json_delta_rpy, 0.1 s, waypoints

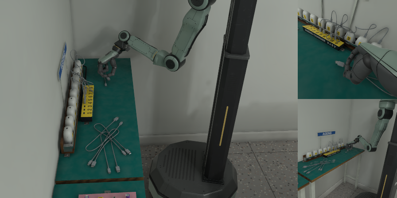R 582 -38 28, -10 34 -94, 90 43 6, 0, tips 22 47 129, 26 64 131, 8 54 76, -13 51 68. Base. Camera 91 1732 1114, 11 -82 -56, -99 -16 4

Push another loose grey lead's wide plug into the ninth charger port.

{"arm": {"position": {"x": 8.3, "y": 11.4, "z": 20.0}, "rotation": {"roll": -5.3, "pitch": -11.9, "yaw": 6.9}, "thumb": {"thumb_x": 1.1, "thumb_y": 8.5, "thumb_z": -4.5}, "index": {"index_x": 0.7, "index_y": -8.3, "index_z": -4.7}, "middle": {"middle_x": 0.0, "middle_y": -0.9, "middle_z": 1.3}, "ring": {"ring_x": 0.0, "ring_y": 0.0, "ring_z": -0.1}}, "base": {"forward": 0.1, "left": 0.0, "turn_left": 0.0}}
